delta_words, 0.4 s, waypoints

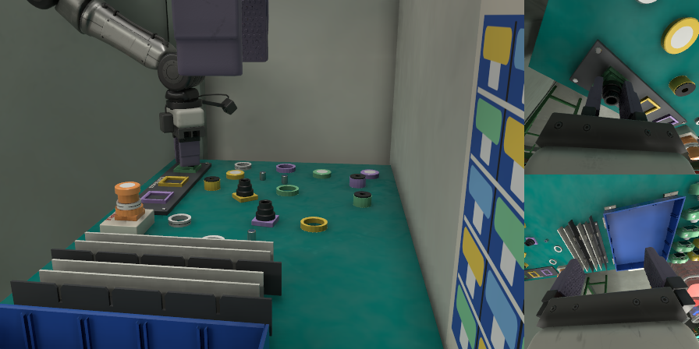R -23 22 375, 0 100 0, -16 0 -99, 94. L -153 270 1022, 0 100 0, 38 -1 -92, 28. Base. Camera 302, 0 29 96, 100 1 0

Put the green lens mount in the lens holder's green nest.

R right 0 L down 4 tipaway 0 open 11 B500500500
